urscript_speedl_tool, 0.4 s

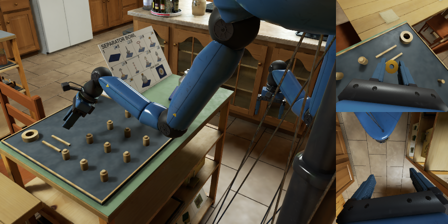R 486 700 1135, 0 100 -2, -93 1 37, 94. L -367 601 888, -62 77 -15, -24 0 97, 35. Base. Camera 1579, 1 53 85, 100 -2 0

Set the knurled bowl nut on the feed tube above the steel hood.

speedl(in_tool([0.000, 0.000, 0.000, 0.00, 0.00, 0.00]), a=5) # right
rq_move(0) # right
speedl(in_tool([-0.139, 0.107, -0.165, -0.26, -0.02, 0.31]), a=5) # left
rq_move(185) # left
set_base([0.000, 0.000, 0.000])
